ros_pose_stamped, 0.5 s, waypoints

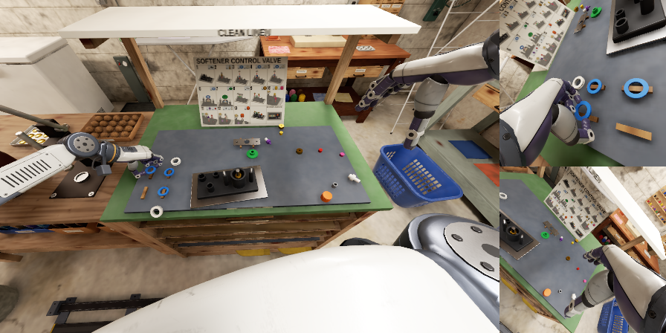R 290 -346 1195, 0 0 -100, 100 0 0, 96, tips 15 -12 123, 21 106 124, 4 106 125, -13 107 122, -28 104 102. L 596 223 874, 0 0 -100, -42 91 0, 19, tips 17 -22 107, 17 -69 108, 6 -44 69, -10 -40 61, -21 -40 55. Base. Head -18 53. Camera 121 -22 1395, 58 -19 -79, -31 -95 0
right_pose: {position: {x: 0.2900, y: -0.3456, z: 1.1951}, orientation: {x: 0.707, y: 0.707, z: 0.000, w: 0.000}}
right_gripper: {position: 0.0960}
right_thumb: {thumb_x: 0.0149, thumb_y: -0.0120, thumb_z: 0.1231}
right_index: {index_x: 0.0211, index_y: 0.1056, index_z: 0.1242}
right_middle: {middle_x: 0.0039, middle_y: 0.1063, middle_z: 0.1253}
right_ring: {ring_x: -0.0125, ring_y: 0.1067, ring_z: 0.1216}
right_little: {little_x: -0.0281, little_y: 0.1044, little_z: 0.1022}
left_pose: {position: {x: 0.5961, y: 0.2226, z: 0.8737}, orientation: {x: -0.217, y: 0.976, z: 0.000, w: 0.001}}
left_gripper: {position: 0.0194}
left_thumb: {thumb_x: 0.0172, thumb_y: -0.0222, thumb_z: 0.1065}
left_index: {index_x: 0.0172, index_y: -0.0694, index_z: 0.1080}
left_middle: {middle_x: 0.0064, middle_y: -0.0437, middle_z: 0.0688}
left_ring: {ring_x: -0.0095, ring_y: -0.0403, ring_z: 0.0613}
left_little: {little_x: -0.0207, little_y: -0.0400, little_z: 0.0554}
base: {forward: 0.0000, left: 0.0000, turn_left: 0.000}
head: {pan: -0.311, tilt: 0.918}

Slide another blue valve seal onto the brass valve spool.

right_pose: {position: {x: 0.2899, y: -0.3460, z: 1.1951}, orientation: {x: 0.707, y: 0.707, z: 0.000, w: 0.000}}
left_pose: {position: {x: 0.5404, y: 0.1144, z: 0.9337}, orientation: {x: -0.217, y: 0.976, z: 0.000, w: 0.001}}
left_gripper: {position: 0.0048}
left_thumb: {thumb_x: 0.0162, thumb_y: -0.0251, thumb_z: 0.1055}
left_index: {index_x: 0.0179, index_y: -0.0647, index_z: 0.1067}
left_middle: {middle_x: 0.0064, middle_y: -0.0447, middle_z: 0.0651}
left_ring: {ring_x: -0.0105, ring_y: -0.0413, ring_z: 0.0577}
left_little: {little_x: -0.0212, little_y: -0.0413, little_z: 0.0522}
